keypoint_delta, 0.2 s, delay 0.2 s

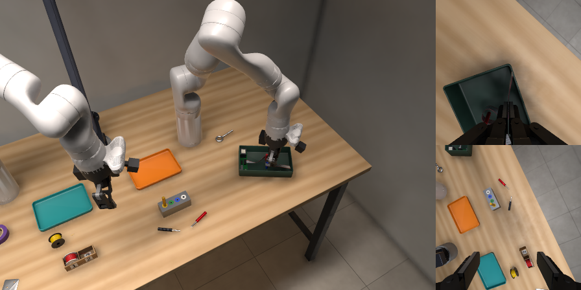R -265 801 558, 10 99 11, 7 11 -99, 85. L 195 1008 820, 4 100 -3, -36 -1 -93, 1. Camera 1067, 0 75 66, 100 0 0

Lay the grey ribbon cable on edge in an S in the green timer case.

R500500500 L521517506466497501459498494
